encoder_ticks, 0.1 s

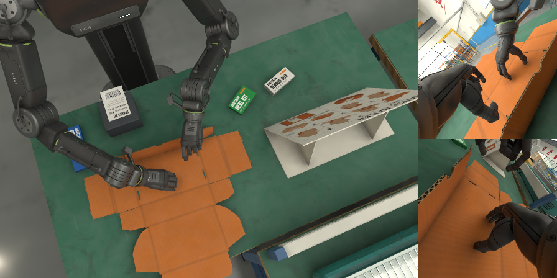R joints 42 20 -53 75 63 -58 -34, 545 -25 817, 0 0 -100, 37 93 0, 59, tips 14 7 105, 18 81 105, 4 77 107, -10 81 102, -24 82 89. L joints 15 29 -33 117 20 -59 14, 506 90 897, 26 -10 -96, -84 48 -27, 34, tips 13 -7 94, 13 -71 95, 5 -36 63, -8 -33 55, -18 -33 50. Torso joints 763. Base. Camera 801 36 1927, -28 12 -95, 38 93 0
2525,2270,1444,2898,2763,1383,1659,59,14,7,105,18,81,105,4,77,107,-10,81,102,-24,82,89,2221,2377,1675,3374,2277,1372,2210,34,13,-7,94,13,-71,95,5,-36,63,-8,-33,55,-18,-33,50,763,0,0,2048

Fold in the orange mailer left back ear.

2499,2298,1441,2968,2724,1379,1728,63,13,0,105,18,81,105,3,77,107,-10,81,102,-24,82,89,2293,2429,1701,3267,2440,1425,2127,29,13,-8,91,13,-69,91,5,-37,63,-8,-34,55,-18,-33,51,763,0,0,2048
